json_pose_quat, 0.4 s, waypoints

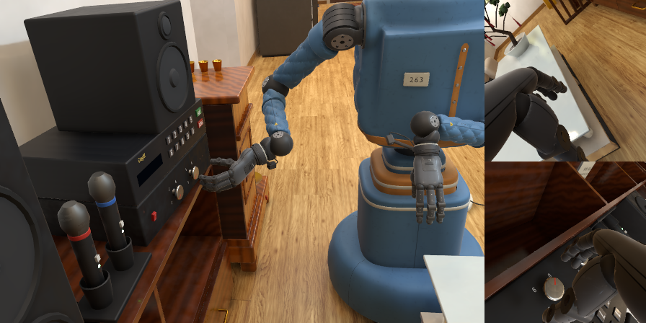R 336 -630 673, -13 -99 -4, 94 -11 -33, 74, tips 17 1 124, 28 91 125, 6 92 125, -17 92 121. L 361 -55 580, 0 0 -100, -100 0 0, 96, tips 17 13 122, 29 -106 123, 6 -107 125, -18 -107 121. Camera 1349 -323 1226, -88 -18 -45, -16 98 -10
{"right": {"position": [0.336, -0.630, 0.673], "rotation": [0.361, 0.455, 0.560, -0.591], "gripper": 0.074, "thumb": [0.017, 0.001, 0.124], "index": [0.028, 0.091, 0.125], "middle": [0.006, 0.092, 0.125], "ring": [-0.017, 0.092, 0.121]}, "left": {"position": [0.361, -0.055, 0.580], "rotation": [0.000, -0.707, 0.707, 0.001], "gripper": 0.096, "thumb": [0.017, 0.013, 0.122], "index": [0.029, -0.106, 0.123], "middle": [0.006, -0.107, 0.125], "ring": [-0.018, -0.107, 0.121]}}

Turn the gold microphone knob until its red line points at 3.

{"right": {"position": [0.338, -0.634, 0.676], "rotation": [0.364, 0.444, 0.550, -0.606], "index": [0.027, 0.091, 0.125]}}
